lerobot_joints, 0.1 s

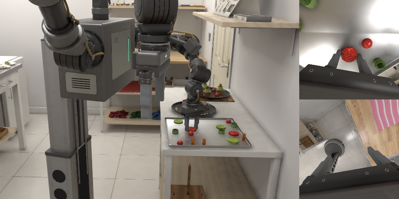R joints -9 131 13 111 -75 38 124, 386 -507 1302, 0 0 -100, 0 -100 0, 110. L joints 78 53 -115 117 -61 -21 105, 380 350 897, 0 0 -100, -70 -71 0, 49. Torso joints 872. Base. Camera 541 -1146 1521, -24 92 -30, 97 25 2
{"right_j1.pos": -9.1, "right_j2.pos": 130.8, "right_j3.pos": 13.2, "right_j4.pos": 110.6, "right_j5.pos": -74.6, "right_j6.pos": 37.6, "right_j7.pos": 124.1, "right_grip.pos": 100, "left_j1.pos": 78.1, "left_j2.pos": 53.1, "left_j3.pos": -115.1, "left_j4.pos": 116.8, "left_j5.pos": -61.2, "left_j6.pos": -21.5, "left_j7.pos": 105.2, "left_grip.pos": 44, "t1.pos": 872.0, "forward.pos": 0.0, "left.pos": 0.0, "turn_left.pos": 0.0}

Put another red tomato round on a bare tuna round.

{"right_j1.pos": -9.0, "right_j2.pos": 130.7, "right_j3.pos": 13.2, "right_j4.pos": 110.7, "right_j5.pos": -74.6, "right_j6.pos": 37.6, "right_j7.pos": 124.1, "right_grip.pos": 100, "left_j1.pos": 79.3, "left_j2.pos": 53.5, "left_j3.pos": -114.8, "left_j4.pos": 118.1, "left_j5.pos": -62.6, "left_j6.pos": -20.9, "left_j7.pos": 106.4, "left_grip.pos": 42, "t1.pos": 872.0, "forward.pos": 0.0, "left.pos": 0.0, "turn_left.pos": 0.0}
